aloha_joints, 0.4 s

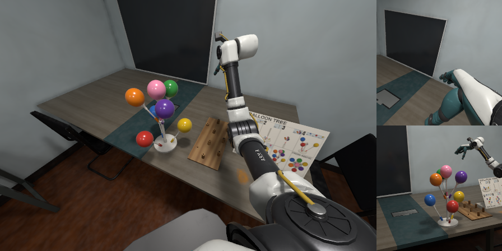R joints 59 30 83 13 -80 37, 646 -476 521, 54 11 -83, 68 -64 36, 96, tips 15 -12 123, 21 105 124, 4 106 125, -12 107 121, -28 103 103. Torso joints 394. Base. Camera 74 -39 750, 66 -30 -69, -42 -91 0
[1.033, 0.524, 1.454, 0.224, -1.399, 0.640, 1.00, 0.015, -0.012, 0.123, 0.021, 0.105, 0.124, 0.004, 0.106, 0.125, -0.012, 0.107, 0.121, -0.028, 0.103, 0.103, 0.394, 0.000, 0.000, 0.000]

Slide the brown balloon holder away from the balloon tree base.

[1.033, 0.527, 1.449, 0.228, -1.395, 0.639, 1.00, 0.015, -0.012, 0.123, 0.021, 0.106, 0.124, 0.004, 0.106, 0.125, -0.012, 0.107, 0.121, -0.028, 0.105, 0.102, 0.394, -0.008, -0.031, 0.148]
